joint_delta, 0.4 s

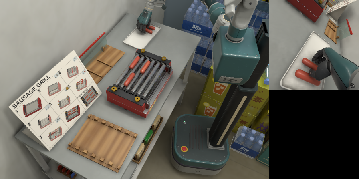R joints 98 75 -121 70 -49 62 96, 484 -477 24, -6 -13 -99, 45 88 -14, 32, tips 15 23 124, 21 71 125, 4 71 125, -12 72 122, -28 73 110. Torso joints 623. Base. Camera 382 955 1196, 8 -61 -79, -99 -13 1

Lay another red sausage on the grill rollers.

R499500500500500499499483t500508500i500494500m500493500r500492500l500493500 B500500500
